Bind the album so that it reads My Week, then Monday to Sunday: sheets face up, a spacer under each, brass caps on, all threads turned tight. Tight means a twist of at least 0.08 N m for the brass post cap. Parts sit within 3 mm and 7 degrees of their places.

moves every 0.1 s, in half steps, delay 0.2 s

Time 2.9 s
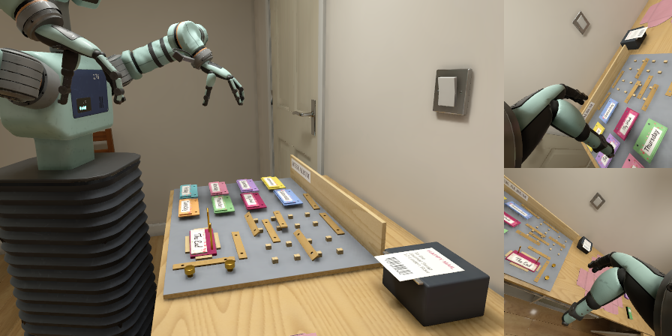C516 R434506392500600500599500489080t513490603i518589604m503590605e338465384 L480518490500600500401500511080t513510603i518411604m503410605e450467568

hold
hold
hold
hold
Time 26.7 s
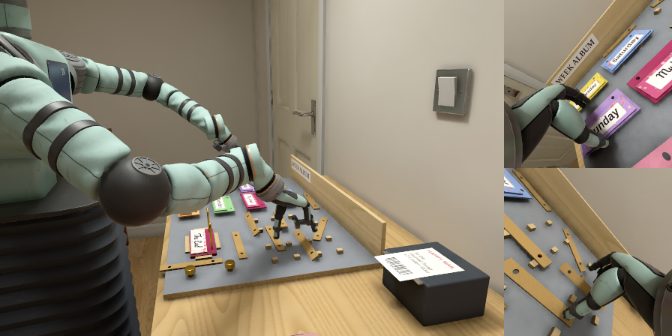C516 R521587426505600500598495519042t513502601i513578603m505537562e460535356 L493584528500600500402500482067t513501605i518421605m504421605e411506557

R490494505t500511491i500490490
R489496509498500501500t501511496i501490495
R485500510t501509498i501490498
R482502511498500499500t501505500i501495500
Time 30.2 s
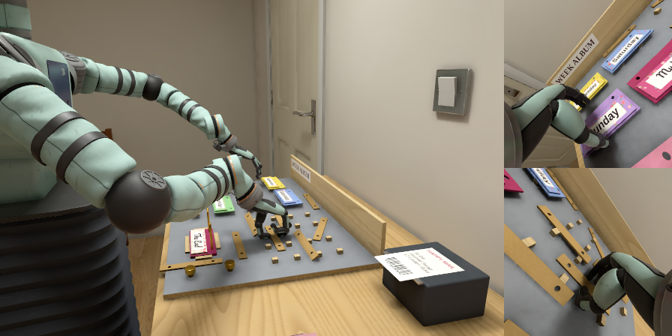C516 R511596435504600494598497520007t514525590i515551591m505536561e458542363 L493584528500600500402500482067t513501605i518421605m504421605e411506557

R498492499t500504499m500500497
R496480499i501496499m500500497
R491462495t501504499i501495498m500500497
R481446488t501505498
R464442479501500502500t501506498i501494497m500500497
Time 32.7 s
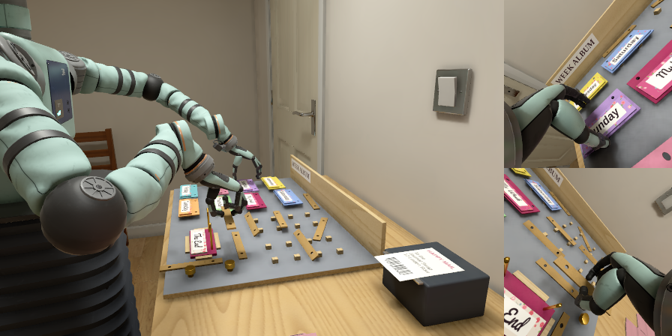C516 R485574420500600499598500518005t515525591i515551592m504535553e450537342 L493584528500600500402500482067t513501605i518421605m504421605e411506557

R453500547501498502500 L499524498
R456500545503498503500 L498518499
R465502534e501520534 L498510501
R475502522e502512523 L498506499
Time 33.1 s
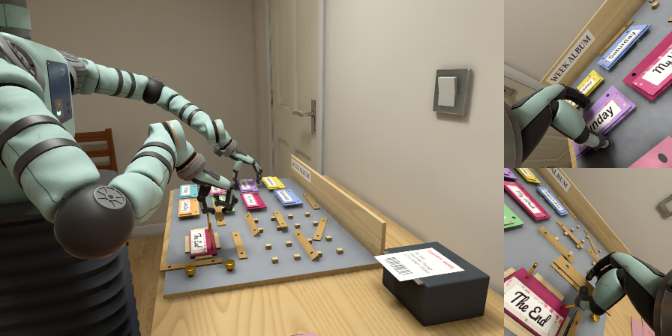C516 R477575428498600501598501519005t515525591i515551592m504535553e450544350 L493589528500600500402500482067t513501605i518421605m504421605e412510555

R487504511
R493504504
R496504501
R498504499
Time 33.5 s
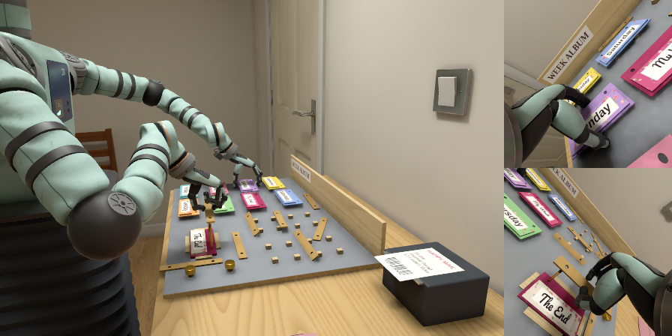C516 R473576433498600502598502519005t515525591i515551592m504535553e449546354 L493591528500600500402500482067t513501605i518421605m504421605e412511555

R499504498
R499504498
R498506499
R498504499
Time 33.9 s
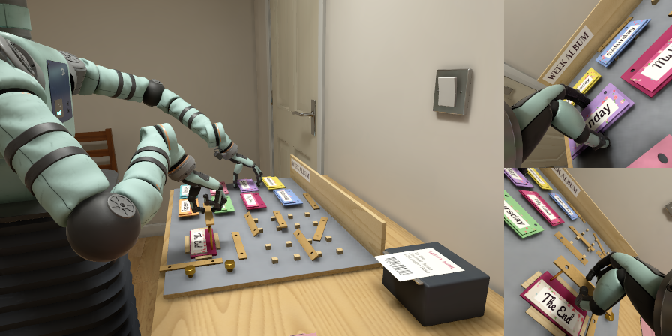C516 R473578433498600502598502519005t515525591i515551592m504535553e449547353 L493591528500600500402500482067t513501605i518421605m504421605e412511555

R498500499
hold
hold
R498514499 Lt500498500i500502500m500503500
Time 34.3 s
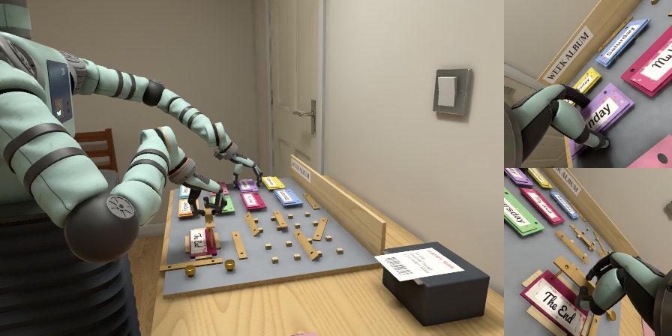C516 R473579433498600502598502519005t515525591i515551592m504535553e449547353 L493591528500600500402500482067t513501605i518421605m504421605e412511555

R498530499 Lt500496500i500505500m500505500
R499540498 Lm500505500
R499546498 Lt500496500i500505500m500505500
R498544499 Lt500496500i500505500m500505500
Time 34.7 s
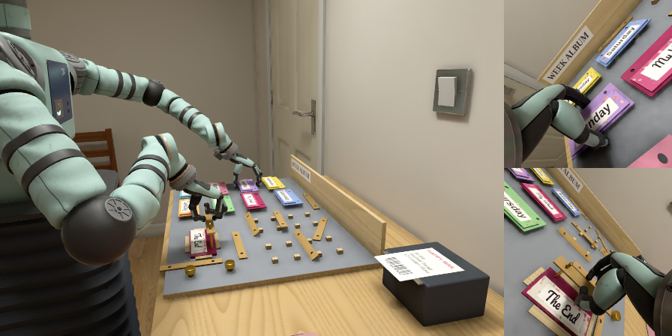C516 R473586432498600501598502519005t515525591i515551592m504535553e447548353 L493591528500600500402500482059t513497605i518426605m504425605e412511555

R498536499 Li500505500m500505500
R498520499 Lt500501500i500501500m499500500
R498504499e506496500 Lt500496500i500502500m500501500
Lt500495500
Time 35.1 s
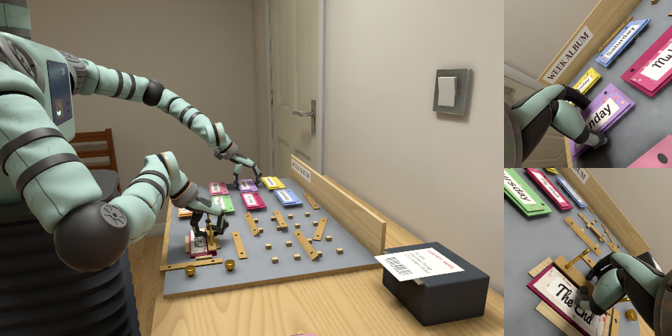C516 R473593433498600502598502519005t515525591i515551592m504535553e445549352 L493591528500600500402500482056t513497605i518428605m503428605e412511555

Lt500494500
Li500503500m500502500
hold
Rt501505498i501496498
Rt500502499i500498499
Rt500499500i500501500
Rt500498500i500502500
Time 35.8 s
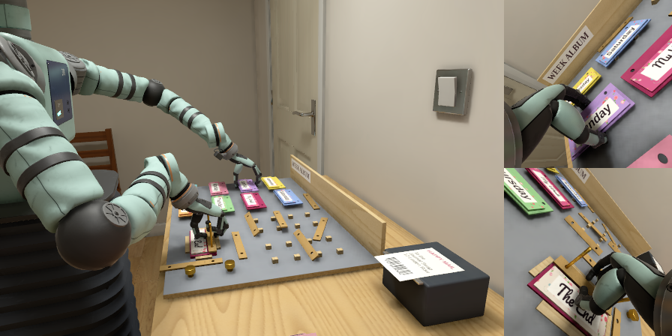C516 R473593433498600502598502519005t515525591i515551592m504535553e446549352 L493591528500600500402500482055t513496605i518428605m503428605e412511555

Rt500497500i500503500
Rt499494501i499507500m500500503
Rt499497500m501501506
Rm501501506
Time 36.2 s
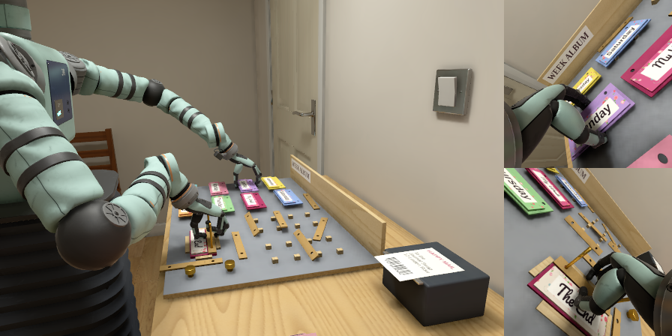C516 R473593433498600502598502519009t515522591i515553592m504534554e446549352 L493591528500600500402500482055t513496605i518428605m503428605e412511555

Rm500502505 L499494498
Rm500501503 L497482495
Rm500501502 L495466488
L490460462
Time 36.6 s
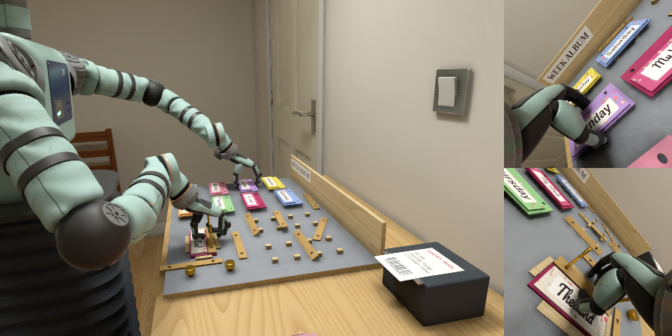C516 R473593433498600502598502519015t514520591i514558592m505536561e446549352 L493590527500600500402500482055t513496605i518428605m503428605e412510555

R498494499m500500501 L486460433
R499472498m500500501 L484466410e526494481
R502448494 L482474397e536500471
R510430480 L481480393e540508464
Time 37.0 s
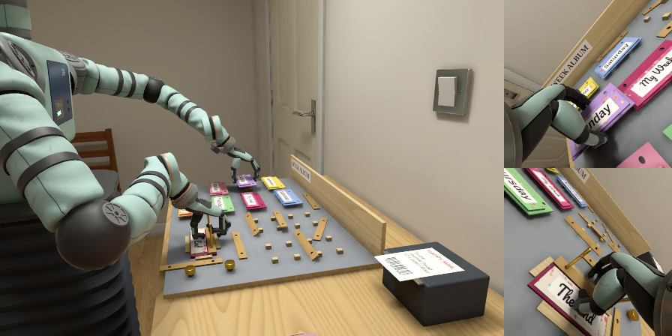C516 R473592433498600502598502519015t514520591i514559592m505536562e446548352 L491583517500600500402500481055t513496605i518428605m503428605e415508554

R519422462498500499500 L479484392
R534440439496500499500 L480482390
R544468419495500496500 L479482392
R549492410495502494500 L479482392
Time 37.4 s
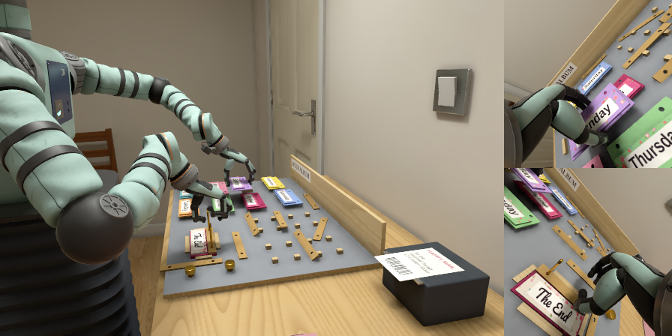C516 R478576424498600501598502519015t514520591i514559592m505536562e449541345 L486578490500600500402500481055t513496605i518428605m503428605e423511545

R551504409495502494500 L479482392e545506430
R551510409495500496500 L479482394
R549514410495500496500 L480482396
R541522424495500494500e481460463 L482484405
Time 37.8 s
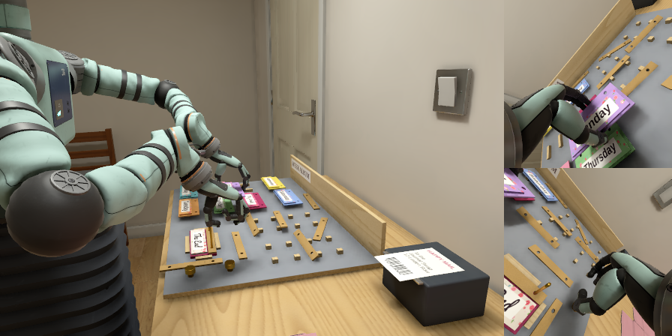C516 R488576406501600497598499518015t514520591i514559592m505536562e444528329 L483575469500600500402500481055t513496605i518428605m503428605e433513530

R531526444 L483486422500502500500
R517516471499500498500 L489490457
hold
R497496503498500499500 L497498503
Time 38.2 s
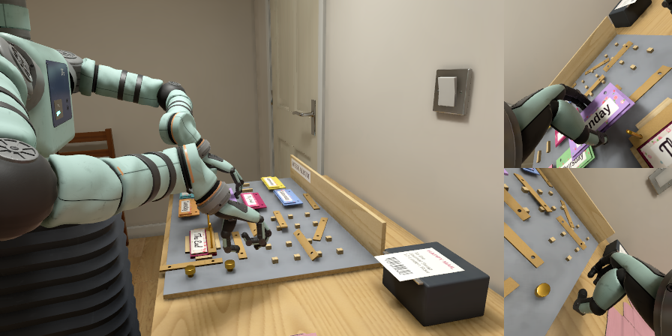C516 R497582391503600495598498519015t514520591i514559592m505536562e441522323 L479573450500600500402500482055t513496605i518428605m503428605e438514517

hold
hold
hold
L479498471
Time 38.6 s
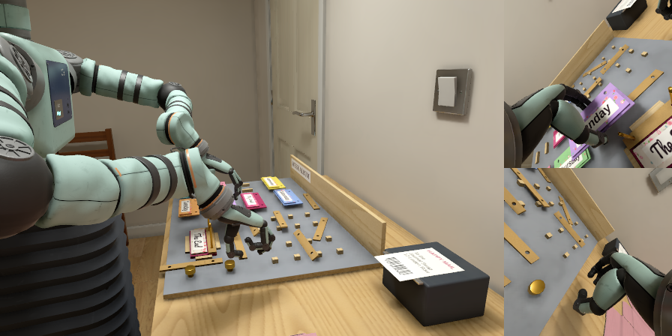C516 R497582391504600494598497519015t514520591i514559592m505536562e441522323 L479573450500600500402500482055t513496605i518428605m503428605e438514517

L462498443
L456498435e511504441
L458498438
L466500453
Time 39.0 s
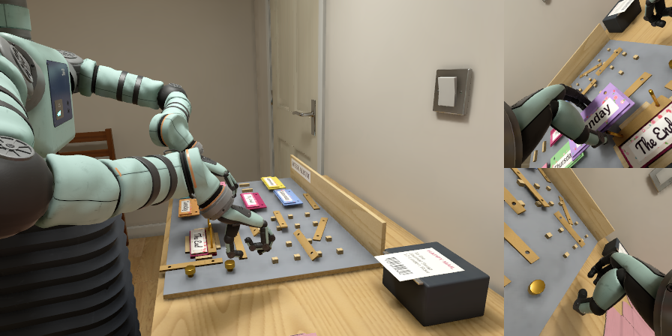C516 R497582391504600494598497519015t514520591i514559592m505536562e441522323 L474573441500600500402500482055t513496605i518428605m503428605e440515508

L477504471
L486504483
L492502493
L496504499
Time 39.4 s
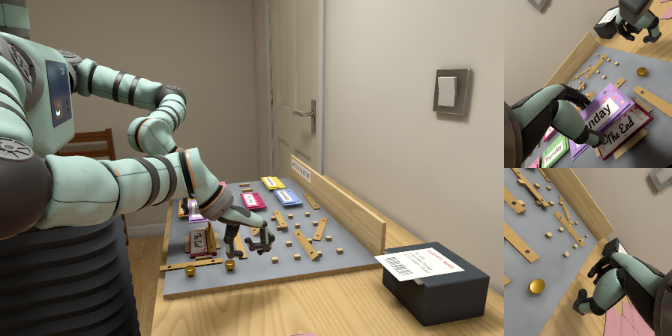C516 R497582391504600494598497519015t514520591i514559592m505536562e441522323 L468574432500600500402500482055t513496605i518428605m503428605e440517501

L498504499
L498502501502500501500
L498504501
L498504501t501495500
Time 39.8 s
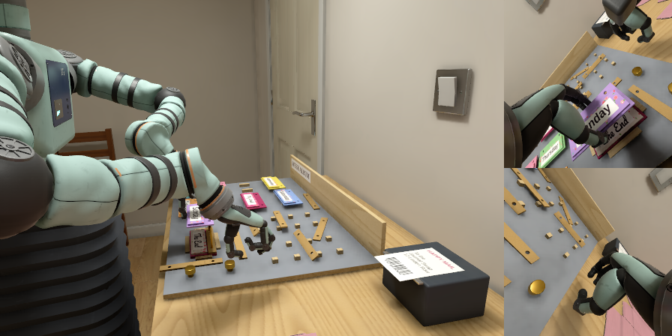C516 R497582391504600494598497519015t514520591i514559592m505536562e441522323 L468575431500600500402500482055t513496605i518428605m503428605e440518500

L498504501
L498502501
hold
hold
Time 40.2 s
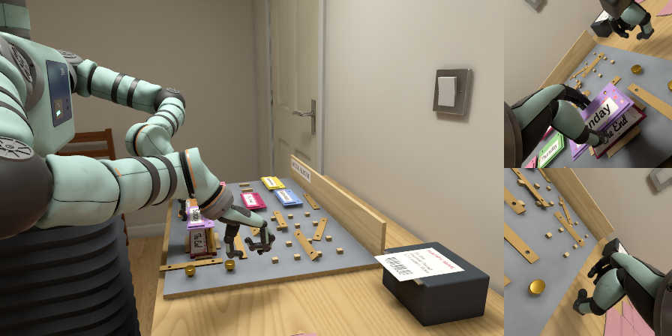C516 R497582391504600494598497519015t514520591i514559592m505536562e441522323 L468577431500600501402500482055t513495605i518428605m503428605e440518500

hold
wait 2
L495498503
hold
hold
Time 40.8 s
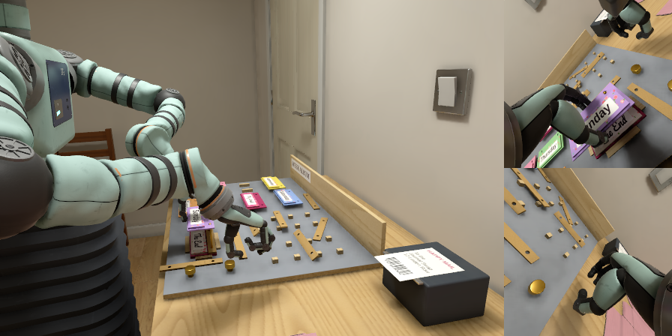C516 R497582391504600494598497519015t514520591i514559592m505536562e441522323 L468577431500600501402500482055t513495605i518428605m503428605e439519500

L498496501
hold
L498504501
L498518501
L498532501
L498542501
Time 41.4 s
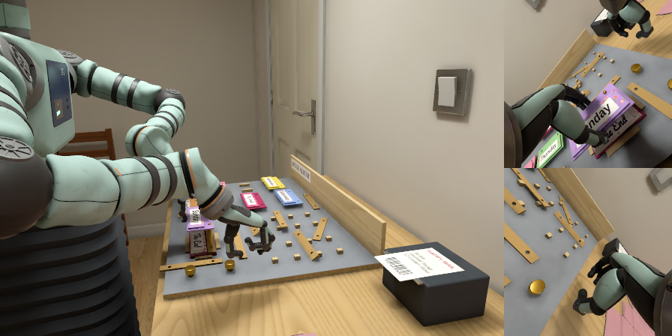C516 R497582391504600494598497519015t514520591i514559592m505536562e441522323 L467579431500600501402500482055t513495605i518428605m503428605e439520500

L498544501
L499538502
L498526501
L498510501
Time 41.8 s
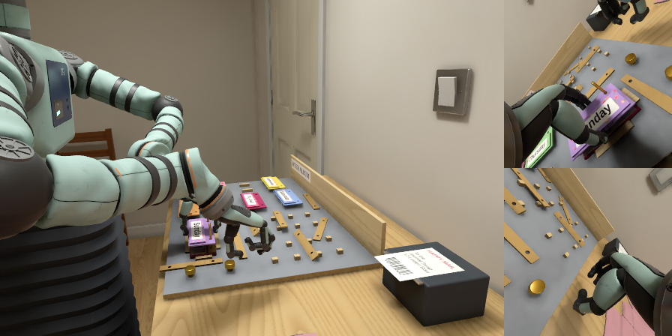C516 R497582391504600494598497519015t514520591i514559592m505536562e441522323 L468588431500600501402500482055t513495605i518428605m503428605e437525498

hold
hold
R498498501 Lt499498500i500502500m500501500
Lt499500500i500501500m499500500
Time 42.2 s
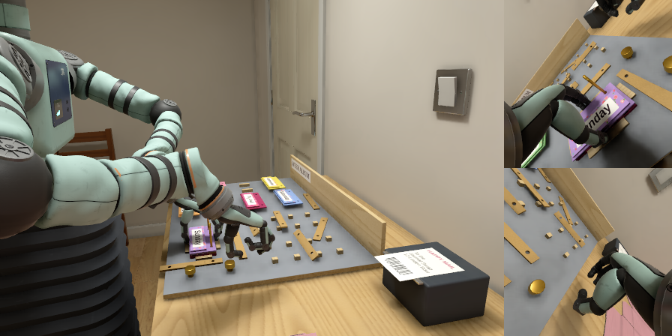C516 R497582391504600494598497519015t514520591i514559592m505536562e441522323 L468591431500600501402500482055t513496604i518428605m504428605e436526498

Lt500501500i500499500m500499500
Lt500501500i500498500m500498500
Lt501502500i500497500m500497500
L498498501t500503500i500496500m500496500
Lt500504500i500493500m500492500
Lt500502500i500493500m500492500
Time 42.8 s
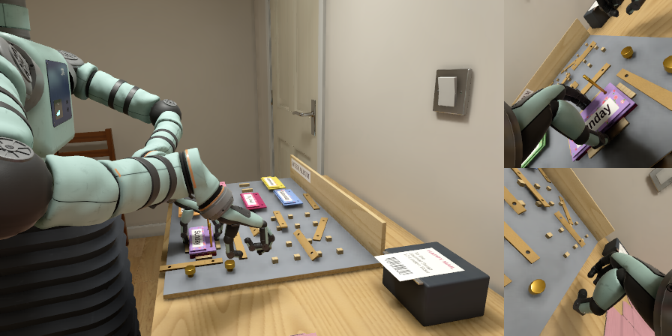C516 R497582391504600494598497519015t514520591i514559592m505536562e441522323 L468591431500600501402500482060t513498604i518426605m503426605e436526498

Lt500501500i500496500m500493500
Li500500499
Li500501500m500501500
Li500501500
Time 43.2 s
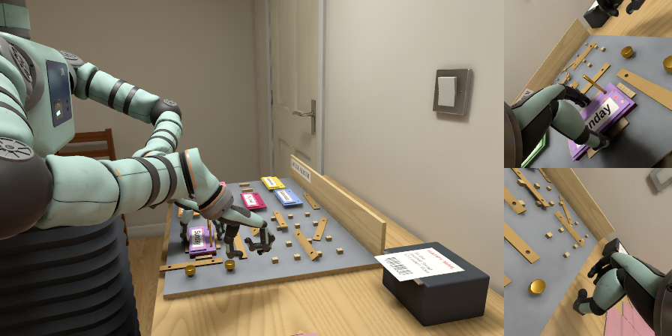C516 R497582391504600494598497519015t514520591i514559592m505536562e441522323 L468591431500600501402500482069t513501604i518420605m503418605e436526498

Lm500503500
hold
L498484501
L498462501e509478505
L501438504e516466509
L504420507e516458515
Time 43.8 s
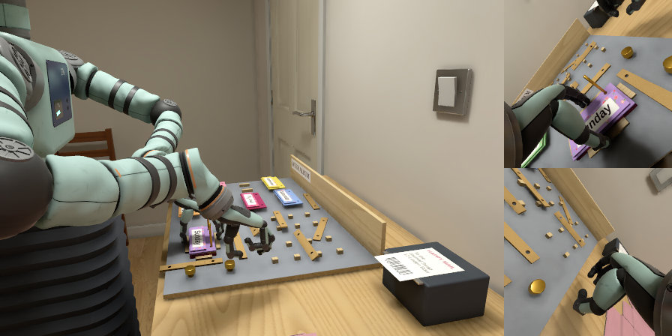C516 R497582391504600494598497519015t514520591i514559592m505536562e441522323 L468589431500600501402500482067t513501604i518421605m503421605e437524499

R498484501 L517418521e515456527
R498464501 L535432544e509460542
R497444510 L551458563e501472554
R496426520 L561488572e494486557
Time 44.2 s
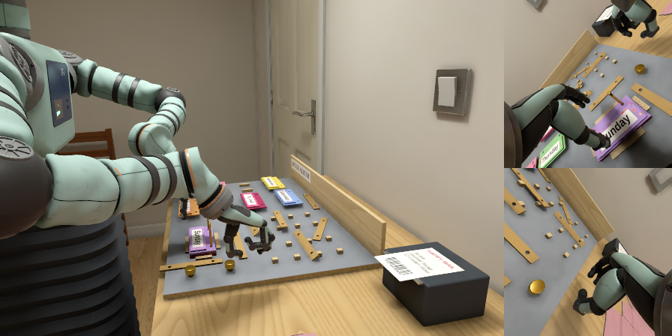C516 R497579391504600494598497519015t514520591i514559592m505536562e441520322 L472571436500600501402500482067t513501604i518421605m503421605e440515506

R491424537 L563510577e489498553
R487432559 L563518577e486502548
R482448576 L563518577
R481466588 L563518577
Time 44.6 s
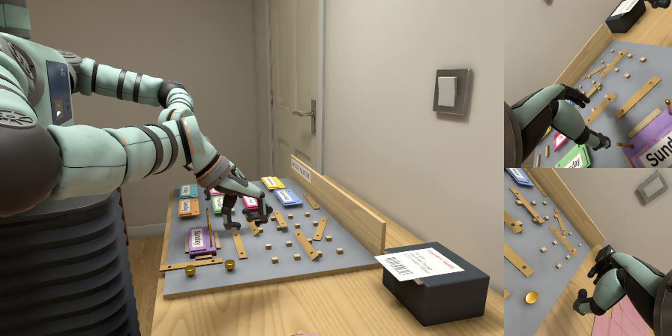C516 R496565397504600494598497519015t514520591i514559592m505536562e448517326 L485572451499600501402500482067t513501604i518421605m503421605e438513517

R481484594 L563518577499498498500
R479504594 L563518577
R481530580 L562518574
R485558558 L562518574e498500506
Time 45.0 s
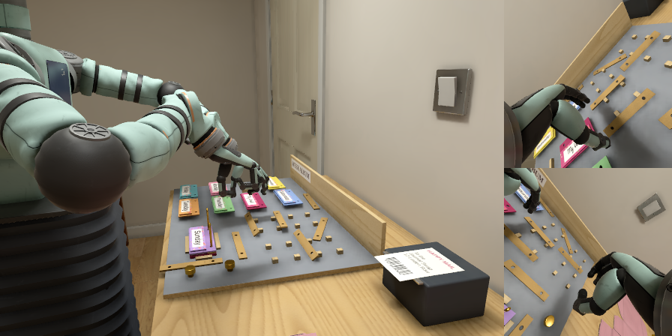C516 R492560417504600494598497519015t514520591i514559592m505536562e459525343 L500576467500600501402500482067t513501604i518421605m503421605e435514524

R490580535 L562518574e501500496
R494590515 L562518572e501506488
R497586503 L557516569e506508479
R499576498 L551514561
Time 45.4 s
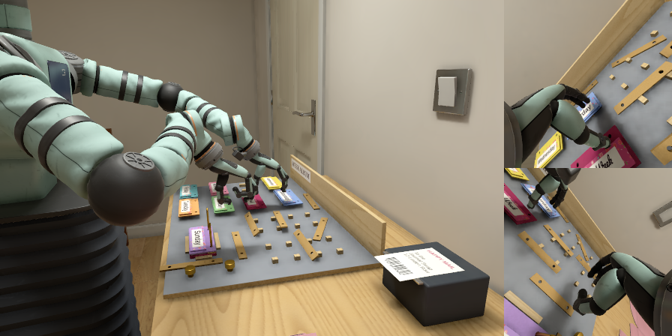C516 R490577428503600494598498519015t514520591i514559592m505536562e457536352 L516582486500600500402500482067t513501604i518421605m503421605e435514524

R499552498 L536508542
R498522499 L513502518
hold
hold
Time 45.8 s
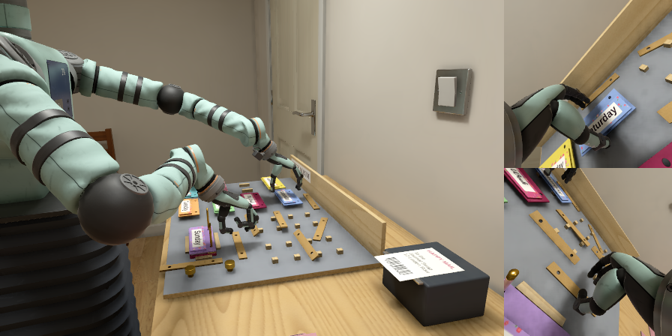C516 R490590428504600494598498519015t514520591i514559592m505536562e454540352 L524584496500600500402500482067t513501604i518421605m503421605e436516520

hold
hold
L496498499
L497498497
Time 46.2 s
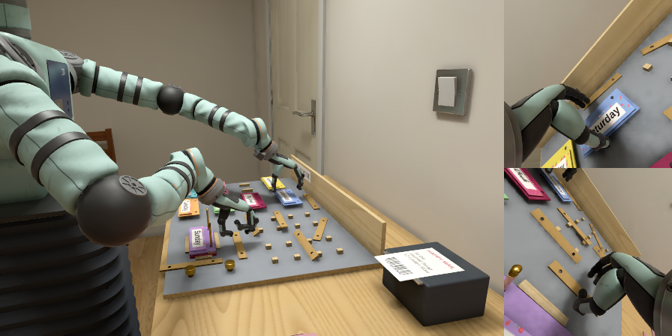C516 R490590428504600494598497519015t514520591i514559592m505536562e454540352 L524584496500600500402500481067t513501604i518421605m503421605e436516520

hold
hold
hold
R498510499
R498522499e501502504
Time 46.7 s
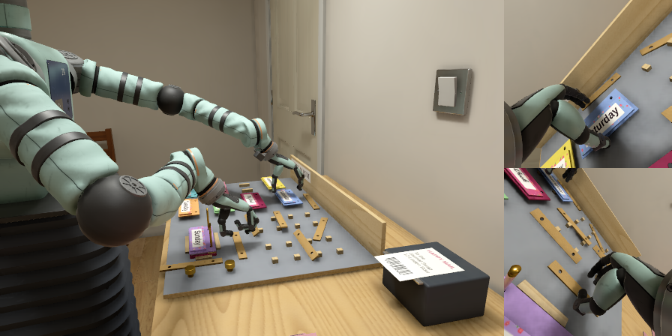C516 R490590428504600494598497519015t514520591i514559592m505536562e454540352 L524585495500600500402500481067t513501604i518421605m503421605e436516519

R498522499
R500516500
R498512501
R498506501
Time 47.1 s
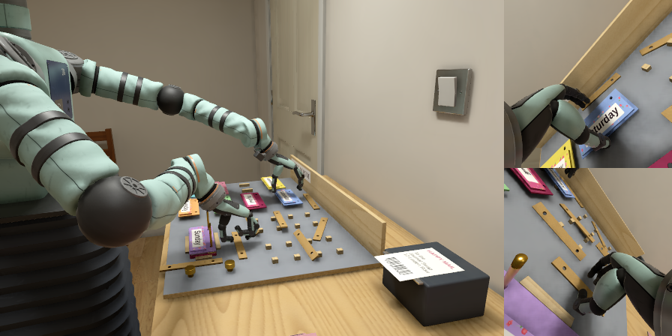C516 R490594428504600494598497519015t514520591i514559592m505536562e454541352 L524585495500600500402500481067t513501604i518421605m503421605e436516519

R498500499
hold
hold
Rt500503500i500497500
